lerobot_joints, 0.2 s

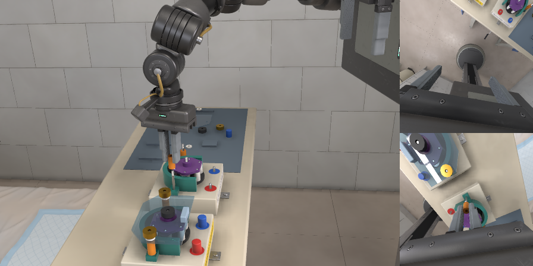R joints 100 -10 -116 55 -72 23 -80, 604 2 141, 1 0 -100, 84 -55 0, 13. L joints 144 27 -83 144 -59 51 -135, 255 142 403, 0 0 -100, 0 -100 0, 110. Torso joints 828. Base. Camera 684 932 623, -14 -90 -42, -98 18 -4
{"right_j1.pos": 99.7, "right_j2.pos": -10.1, "right_j3.pos": -116.4, "right_j4.pos": 55.3, "right_j5.pos": -71.6, "right_j6.pos": 23.3, "right_j7.pos": -79.9, "right_grip.pos": 12, "left_j1.pos": 143.6, "left_j2.pos": 27.0, "left_j3.pos": -82.9, "left_j4.pos": 143.9, "left_j5.pos": -59.3, "left_j6.pos": 50.8, "left_j7.pos": -135.0, "left_grip.pos": 100, "t1.pos": 828.0, "forward.pos": 0.0, "left.pos": 0.0, "turn_left.pos": 0.0}

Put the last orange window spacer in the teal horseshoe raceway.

{"right_j1.pos": 99.2, "right_j2.pos": -9.9, "right_j3.pos": -116.4, "right_j4.pos": 55.6, "right_j5.pos": -71.2, "right_j6.pos": 22.8, "right_j7.pos": -79.7, "right_grip.pos": 0, "left_j1.pos": 143.6, "left_j2.pos": 26.9, "left_j3.pos": -82.9, "left_j4.pos": 143.8, "left_j5.pos": -59.3, "left_j6.pos": 50.8, "left_j7.pos": -135.0, "left_grip.pos": 100, "t1.pos": 828.0, "forward.pos": 0.0, "left.pos": 0.0, "turn_left.pos": 0.0}
